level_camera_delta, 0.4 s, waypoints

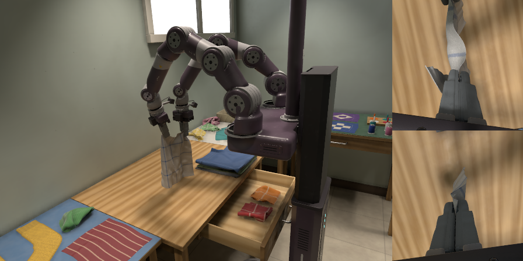R -87 437 1250, 1 100 0, 85 -1 -53, 5. L -168 398 1148, 18 95 27, 56 13 -82, 2. Base. Camera 1485, -2 32 95, 100 7 0

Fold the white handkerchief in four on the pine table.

R501487505512500493495 L501509496498473490502
